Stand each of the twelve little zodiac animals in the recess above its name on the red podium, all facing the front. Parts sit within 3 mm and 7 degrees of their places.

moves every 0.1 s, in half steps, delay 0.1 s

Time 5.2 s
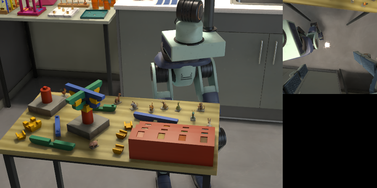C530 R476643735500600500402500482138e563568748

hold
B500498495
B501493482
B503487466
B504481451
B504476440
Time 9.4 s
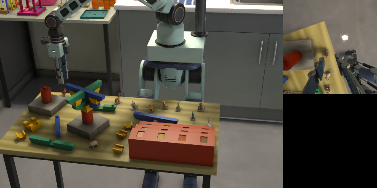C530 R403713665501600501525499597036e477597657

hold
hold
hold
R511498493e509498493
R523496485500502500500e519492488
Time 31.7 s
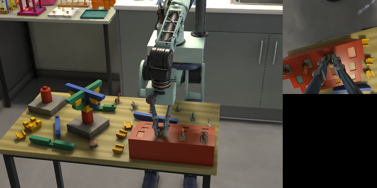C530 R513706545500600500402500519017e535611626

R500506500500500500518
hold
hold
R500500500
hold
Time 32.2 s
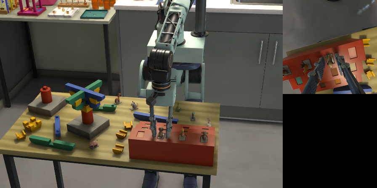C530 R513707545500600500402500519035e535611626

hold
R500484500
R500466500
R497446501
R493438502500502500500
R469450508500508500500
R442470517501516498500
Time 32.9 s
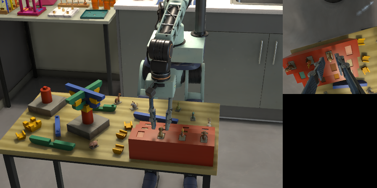C530 R512697545500600500402500519035e535607628

R414494523501524498500
R398510526500530500500
R393522528500530500500e461508496
R392530530500530500500
R394536531500530500500
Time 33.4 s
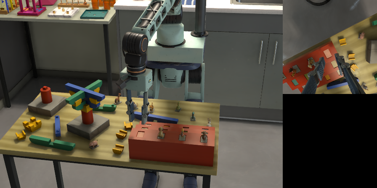C530 R490696551500600500409500540035e525606629

R395540529500530500500
R396544527499530502500
R398548526499528502500
R410550524500526500500
R424548520500522500500
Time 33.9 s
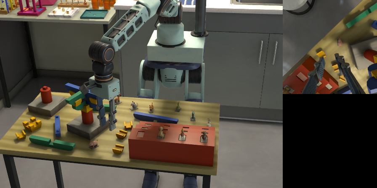C530 R462707559500600500423500564035e511613627

R448540512499514502500
R469530508499508502500
R489514502499504502500
R497506501
hold
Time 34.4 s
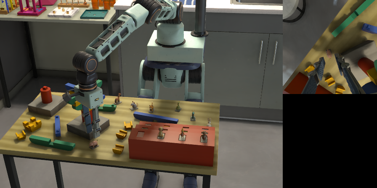C530 R449716562500600500432500573035e502620627

hold
R502518501
R503538499
R503550499
R500550500500498500464
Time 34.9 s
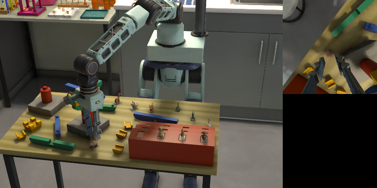C530 R449720562500600500432500573035e503622626

R500538500
R500520500
R500506500
hold
hold
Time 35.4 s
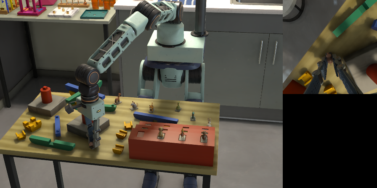C530 R449728562500600500431500573018e502626625

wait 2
R500486500
R500464500
R503438499500502500500e511472504
R505428498500508500500
R516432491500526500500
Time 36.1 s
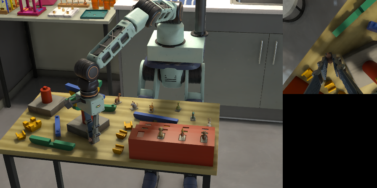C530 R449721562500600500432500573018e503623626

R525444484500548500500
R537458476500564500500
R542466475500570500500
R543472478500574500500
R545476478500576500500
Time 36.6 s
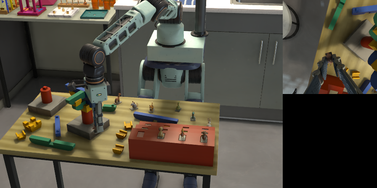C530 R457707557500600500471500596018e509618626

R544482480499576497500
R545486483498574499500
R544486485500576500500
R547486484500576500500e536504494
R546490485500574500500e538504495
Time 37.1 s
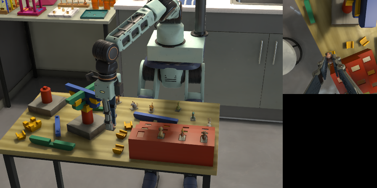C530 R469702552500600500540500591018e517617624

R547492490500574500500e537500497
R546494492498574499500e537498497
R548494492498576499500
R550496493500576500500
R549500495500574500500
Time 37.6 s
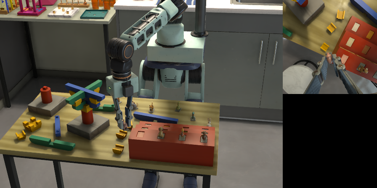C530 R482699549500600500590500544018e528617623

R544506495500570500500
R541508498500564500500
R530516501500544500500
R517520500500526500500
R506516500501512498500
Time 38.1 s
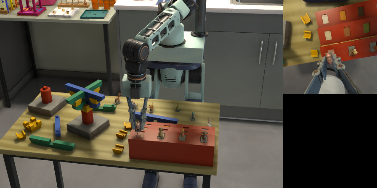C530 R493701548500600500599500486018e537618623

hold
hold
hold
R503502499
R503506499
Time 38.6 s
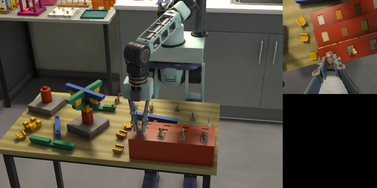C530 R494703548500600500598500481018e538618623

R503508499
R501510498
R500510500
R500510500
R500506500
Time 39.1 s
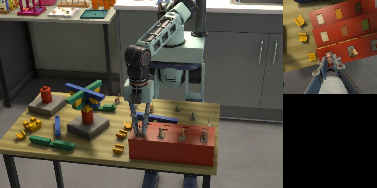C530 R494706548500600500598500481018e538620623

R500504500499500502518
R500502500
hold
hold
hold
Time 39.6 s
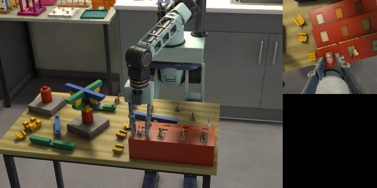C530 R495707548500600500598500481036e538620623

hold
R500484500
R499468502501498498500
R498458512500490500500
R497460525500480500500
R502472546500462500500e528452523
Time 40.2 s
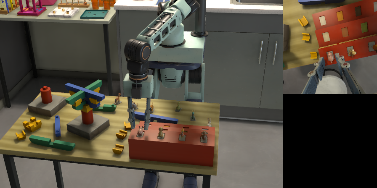C530 R494700550500600500599500486036e538616624

R501488565500446500500e535444532
R503500576502436501500e531440537
R505504577502432501500e521442540
R508506574502430501500e514444542
R514506571502428501500e510446542
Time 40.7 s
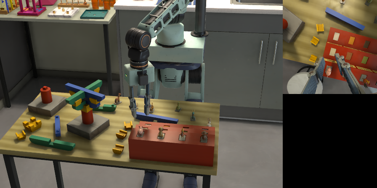C530 R495698568500600499592500539036e546601633

R518508567502428501500e506450541
R522510562503430499500
R525510559503430499500
R528510556502430501500
R533512553502430501500
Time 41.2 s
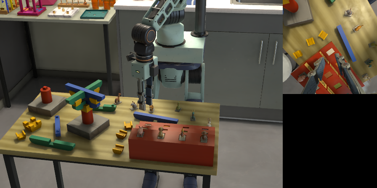C530 R501700585500600500547500588036e546587645

R537512550502430501500
R541512545502428501500
R546512543500428500500
R548514537501430498500
R551514534503432499500
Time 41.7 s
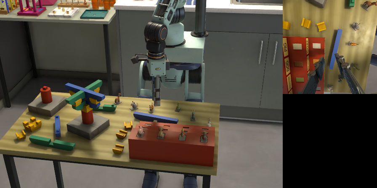C530 R512704598500600499482501598036e545577656

R556516532502430501500
R561516530500430500500
R564518524500430500500
R565518520502432501500e514496509
R572520519503432499500e515498506
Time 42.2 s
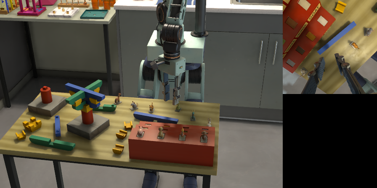C530 R528708606500600499425500566036e545573663

R573520515501434498500
R569522511500438500500
R564522507500444500500
R550522504501458498500
R532520501501474498500
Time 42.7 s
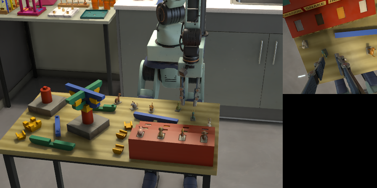C530 R546714609500600500401500515036e549574663

R515512501
R504504500500498500500
hold
hold
R500518500
R500538500
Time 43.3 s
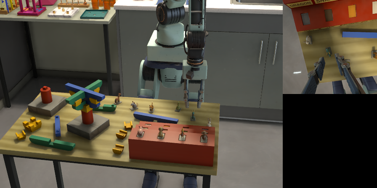C530 R549716609500600500400500507036e550575661

R500550500
R500548500500500500464
R500534500
R500520500
hold
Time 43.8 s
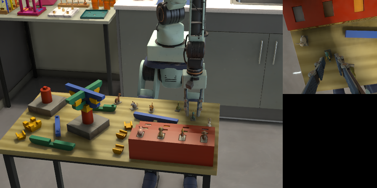C530 R549727609500600501400500507029e551581653

hold
hold
hold
hold
R500484500500498500500
R500466496500492500500
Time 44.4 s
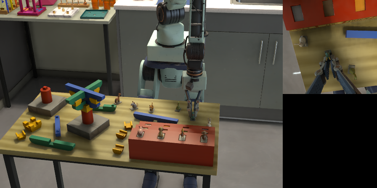C530 R549728609500600500400500507006e551581652

R500456483500474500500
R501456468500454500500
R503460458500438500500
R504468455500430500500
R503474452500428500500
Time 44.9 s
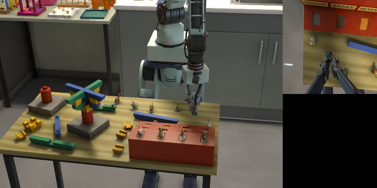C530 R549718603500600500403500476006e547577657

R503478452500428500500e484508485
R503482452500426500500
R503484452500426500500
R503486452498426499500
R502488454498428499500
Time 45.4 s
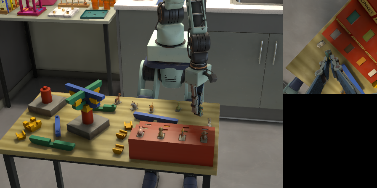C530 R550712590500600501441500419006e542580652

R502488454500428500500
R503488452500426500500
R503492452498426499500
R503492452498428499500
R503492452500428500500
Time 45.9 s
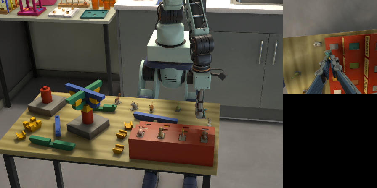C530 R551709578500600500506500400006e536585645

R503494452500426500500
R503496452498426499500
R503498452498426499500
R505500453500428500500e492534471
R504502455500428500500
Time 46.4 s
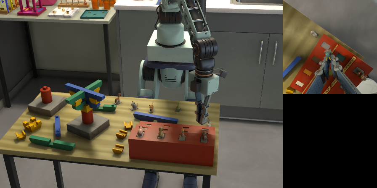C530 R552707564500600500568500427006e530593637

R504504456497430501500
R502510460498438499500
R502516473500458500500
R502520484500476500500
R500512494498488499500
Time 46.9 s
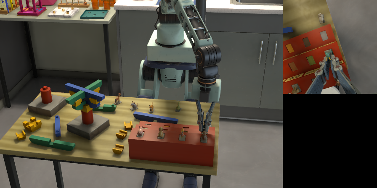C530 R553709554500600500597500476006e528603630

hold
hold
hold
R504504500
R506508500502502501500
